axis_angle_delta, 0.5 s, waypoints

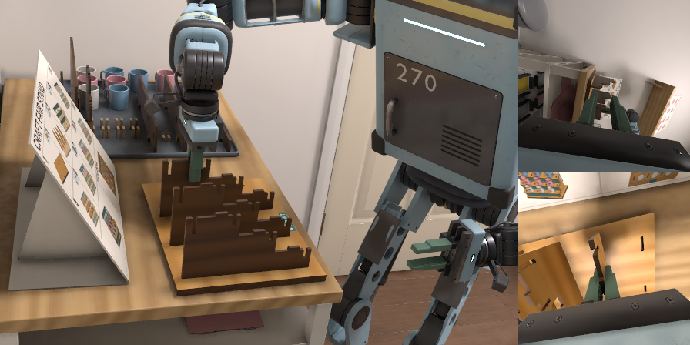R 509 -250 107, 0 0 -100, -47 -88 0, 6. L 308 139 50, 90 -43 1, -1 1 100, 24. Base. Camera 1312 583 724, -68 -57 -46, -68 72 12

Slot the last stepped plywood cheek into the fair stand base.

right position: 0.0 0.0 0.1; gripper: 2.0
left position: 0.0 0.0 0.0
